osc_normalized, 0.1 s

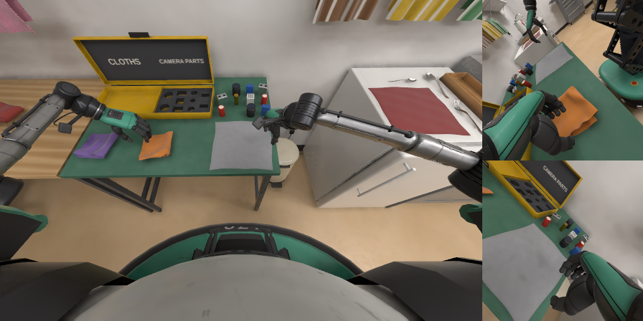R 455 -105 116, -1 -1 -100, 97 24 -1, 47, tips 15 16 125, 21 78 125, 4 78 125, -12 79 121, -27 81 109. L 477 403 62, 0 1 -100, -8 100 1, 48, tips 15 -15 125, 21 -79 126, 4 -78 125, -12 -78 122, -28 -80 110. Base. Head 0 57. Camera 90 0 567, 50 0 -87, 0 -100 0

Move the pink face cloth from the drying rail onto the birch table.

[0.000, 0.000, 0.000, 0.000, 0.000, 0.000, 0.01, 0.000, 0.000, 0.000, 0.000, 0.000, 0.000, 0.000, 0.000, 0.000, 0.000, 0.000, 0.000, 0.000, 0.000, 0.000, -0.006, -0.020, -0.053, 0.008, -0.006, 0.001, -0.01, 0.000, 0.000, 0.000, 0.000, 0.000, 0.000, 0.000, 0.000, 0.000, 0.000, 0.000, 0.000, 0.000, 0.000, 0.000, 0.000, 0.000, 0.000, 0.000, 0.000]
